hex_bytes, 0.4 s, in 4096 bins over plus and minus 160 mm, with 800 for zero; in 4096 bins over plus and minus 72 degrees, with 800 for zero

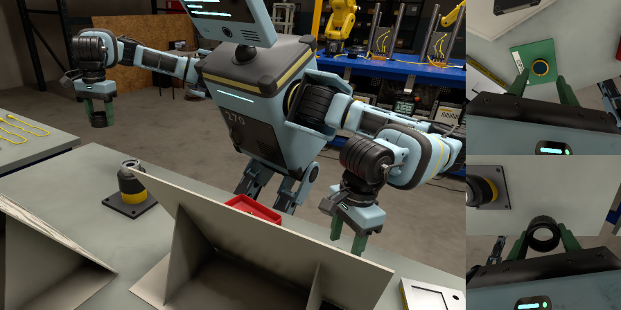R -395 339 892, 0 100 0, -95 0 32, 58. L 250 458 497, 1 100 1, -34 -1 94, 55. Base. Camera 526, 1 45 89, 100 -3 0

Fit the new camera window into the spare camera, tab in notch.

8008008008008008008F48097B197C7FF7FF79F800800800800
